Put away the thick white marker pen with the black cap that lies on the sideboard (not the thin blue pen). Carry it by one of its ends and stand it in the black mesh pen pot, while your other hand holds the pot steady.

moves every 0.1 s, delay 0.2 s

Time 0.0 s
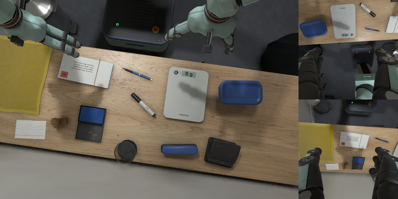C584 R418667312500600500599500486152t500408677i515590678m485590678e404583399 L535660313500600500401500514152t500592677i515409678m485409678e559576397

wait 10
R500501498500502498500t500504500i500497500m500497500 L497502498500503500500t500496500i500504500m500504500
R500502496500505496500t500507500i500493500m500493500 L494506496500507500500t500493500i500508500m500508500
R500503493501509493500t500510500i500490500m500490500 L489510493500511500500t500490500i500510500m500510500
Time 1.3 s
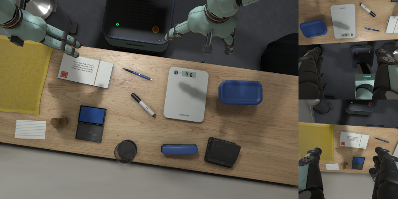C584 R418667312500600500599500485152t500408677i515590678m485590678e404583399 L535660313500600500401500515152t500592677i515409678m485409678e558577397

R500505491501512491500t500502501i500499501m500499501 L485513491500515500500t500489500i500510500m500510500
R501505490501513489500t500498500i500501500m500501500 L483515490500518500500t500491500i500510500m500510500
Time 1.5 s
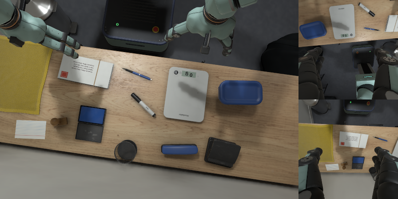C584 R418667311504600500598496481149t500414677i515585679m485585679e403585398 L533662311500600500402500521149t500587677i515416678m485416678e558577395

R501506490501514489500t500500499i500499499m500499499 L483516489500519500500t500492500i500511500m500511500
R500505489501514489500t500503499i500497499m500497499 L483516489500519500500t500494500i500511500m500511500
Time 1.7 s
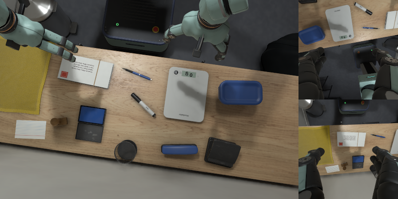C584 R419669309511599500595489471145t500416677i515584679m485584679e401586396 L530665309500600500405500533135t500580677i515422678m485422678e556579391

R500506489501515488500t500504499i500497499m500497499 L482516489500519500500t500494500i500511500m500511500
R500506489501515488500t500503501i500499501m500499501 L483515489499518500500t500494500i500511500m500511500
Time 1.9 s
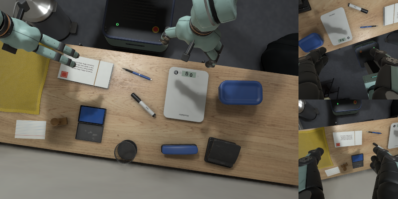C584 R419670307519598500591482462144t500415677i515582679m485582679e399588394 L526669307500600500411500546124t500575677i515428678m485428678e554580388

R501505490501514488500t500508502i500494502m500494502 L483515490499518501500t500493500i500511500m500511500
R502505490501514488500t500501500i500499500m500499500 L483516490500519501500t500492500i500511500m500511500
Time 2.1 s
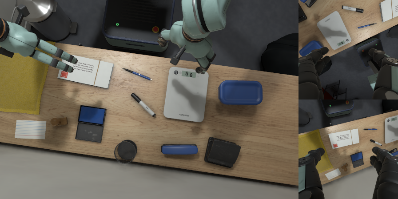C584 R419671304528596498584475451140t500418677i515581678m485581678e397590393 L522672304501600500419500558114t500571677i515435678m485435678e553582384

R501506490501515488500t500502500i500497500m500497500 L483517489500519500500t500492500i500511500m500511500
R501507490501515488500t500505501i500495500m500495500 L482517489500519500500t500491499i500512498m500512498
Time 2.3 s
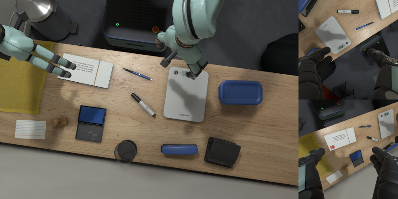C584 R420672302536593496576469443135t500422678i515579679m485579679e394591392 L519675302500600500427500569103t500568677i515441678m485441678e551584381

R501506490501514489500t500498499i500502499m500502499 L482516490500519500500t500491499i500512493m500512493
R501506490501514489500i500503499m500503499 L484516490499518500500t500491499i500512488m500512488
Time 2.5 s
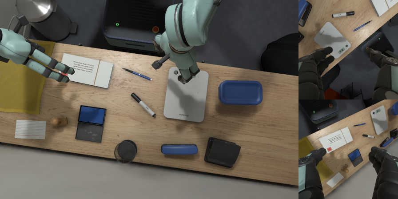C584 R420673300543590492566463434134t500421677i515578679m485578679e392592392 L515679300500600500438500578092t500563677i515448678m485448678e549587377

R501506490500514488500 L484516489499518500500t500491500i500507491m500507491
R500506490500515488500 L483516489500519500500t500491498i500504493m500504493
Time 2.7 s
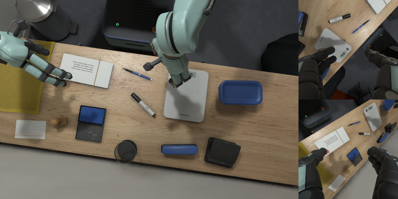C584 R421674297549586488556459428131t500423678i515577679m485577679e390594392 L511683298500600500450500586078t500557676i515457674m485457674e548589374

R501505490501515489500 L483517489500519501500t500490493i500503494m500503494
R502506490501514489500 L484517490500518501500t500489488i500503495m500503495
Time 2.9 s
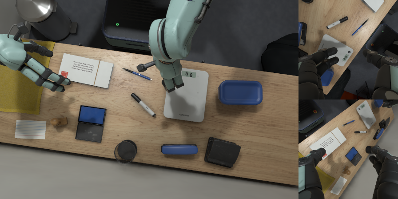C584 R421676295555582483544455422137t500420677i515579678m485579678e388594392 L508686295501600500462500593068t500552676i515462667m485462667e546592370

R502506490501514488500 L484517490499518500500t500490489i500499500m500499500
R502506491501515488500 L483517490499519500500t500494499i500502498m500502498
